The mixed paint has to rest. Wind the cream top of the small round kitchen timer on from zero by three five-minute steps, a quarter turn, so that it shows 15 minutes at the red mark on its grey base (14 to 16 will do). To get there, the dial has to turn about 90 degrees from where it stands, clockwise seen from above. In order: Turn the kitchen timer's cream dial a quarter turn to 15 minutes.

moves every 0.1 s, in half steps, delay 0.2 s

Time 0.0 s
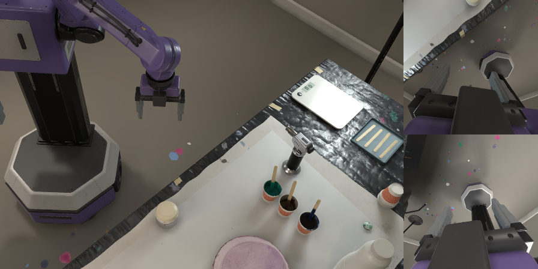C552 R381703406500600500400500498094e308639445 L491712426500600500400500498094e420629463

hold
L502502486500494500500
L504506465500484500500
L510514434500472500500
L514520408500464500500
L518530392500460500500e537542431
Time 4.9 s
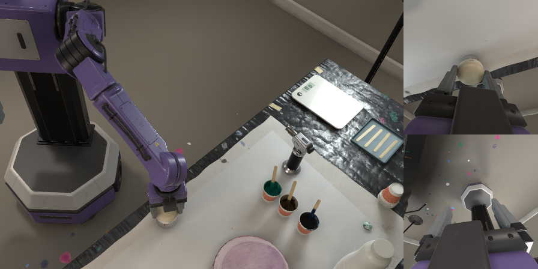C552 R381703406500600500400500498094e308639445 L499756377500600500400500492061e444665429

L500514500500604500500e516492506
L502514499501590502500e515498504
L502514499501570502500
L500514500501544502500
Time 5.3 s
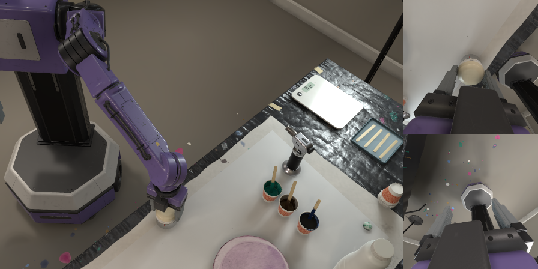C552 R381703406500600500400500498094e308639445 L499756377501600500415501553061e447664431

hold
hold
hold
L500506500
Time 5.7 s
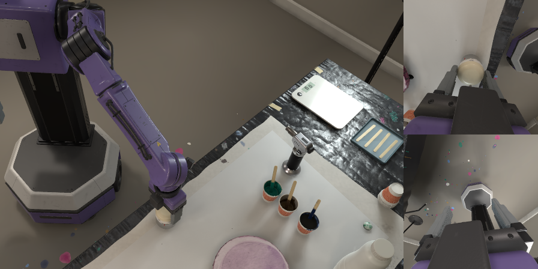C552 R381703406500600500400500498094e308639445 L499756377501600500431500572061e448663431

L500500500500500500533
hold
L500498500
hold
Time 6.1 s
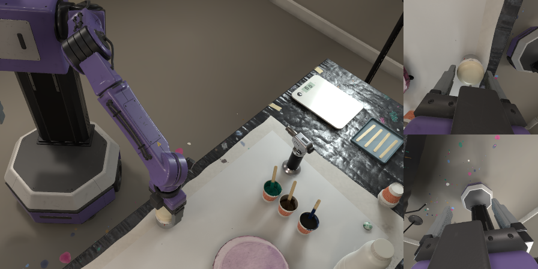C552 R382703406500600500400500498094e308639445 L499757377500600500431500572094e447663431

hold
L500496500
L499492498
L500472500
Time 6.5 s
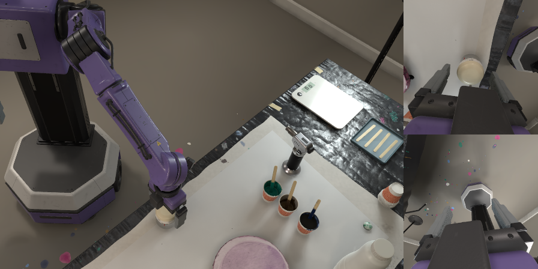C552 R381703406500600500400500498094e308639445 L499756377501600500431500572094e447663431

L498448501
L498418505
L494400511e484448527
L483398531e470436535
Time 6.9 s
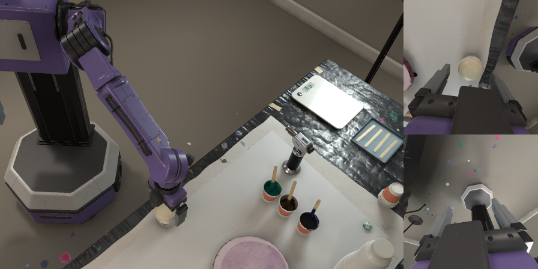C552 R381703406500600500400500498094e308639445 L499749377501600500431501572094e446659433

L471412552501500502500e458430543
L463438565e451434543
L462464567
L470486555
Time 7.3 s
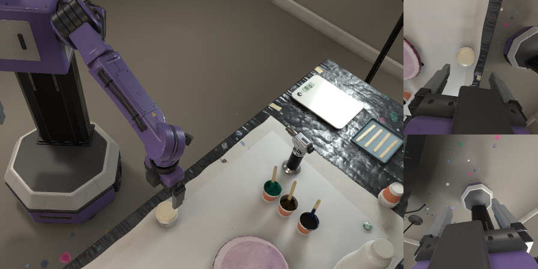C552 R381703406500600500400500498094e308639445 L495733384500600499431501572094e440647440

L478498540
L488502523
hold
hold
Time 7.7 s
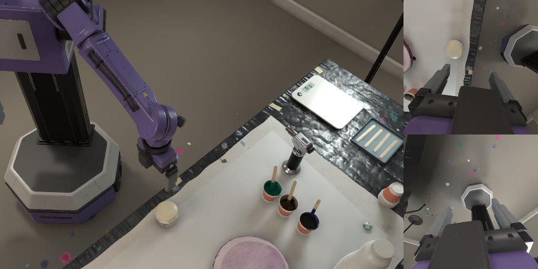C552 R381703406500600500400500498094e308639445 L491731392500600500431500572094e435642444

hold
hold
hold
hold
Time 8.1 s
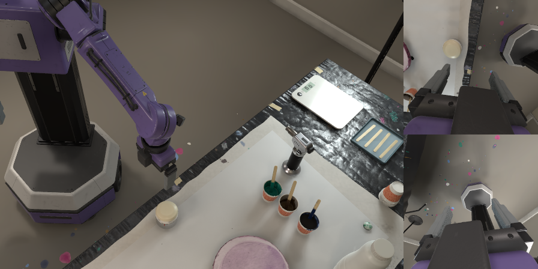C552 R381703406500600500400500498094e308639445 L491731392500600500431500572094e435642445

hold
hold
hold
hold
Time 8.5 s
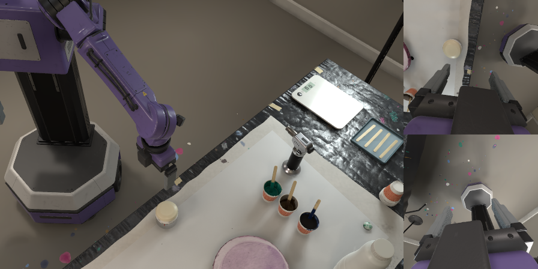C552 R381703406500600500400500498094e308639445 L491731392500600500431500572094e435642445

hold
hold
hold
hold
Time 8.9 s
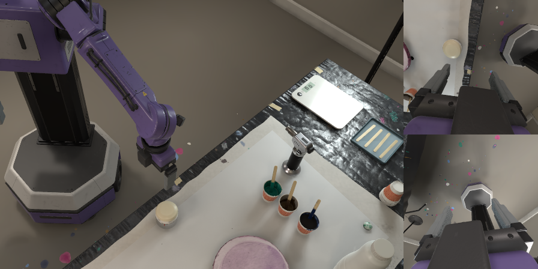C552 R381703406500600500400500498094e308639445 L491731392500600500431500572094e435642445

hold
hold
hold
hold
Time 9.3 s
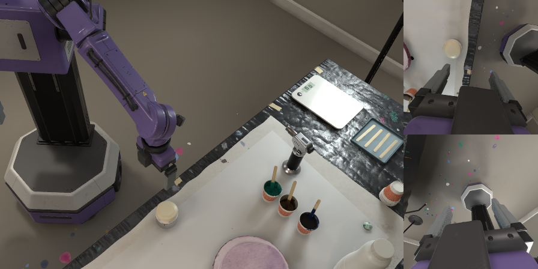C552 R381703406500600500400500498094e308639445 L491731392500600500431500572094e435642445

hold
hold
hold
hold
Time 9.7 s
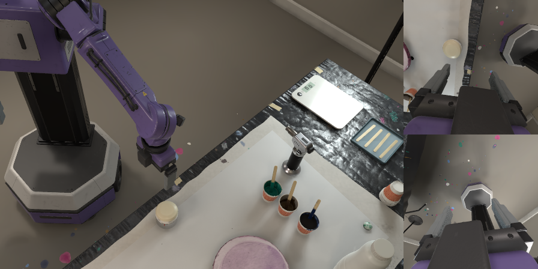C552 R381703406500600500400500498094e308639445 L491731392500600500431500572094e435642445

hold
hold
hold
hold
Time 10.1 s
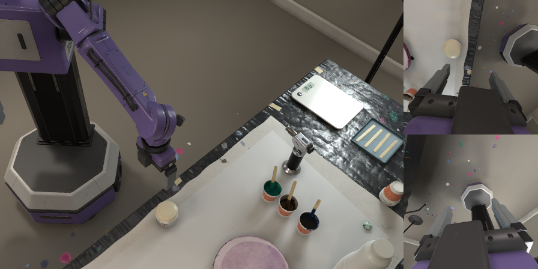C552 R381703406500600500400500498094e308639445 L491731392500600500431500572094e435642445

done
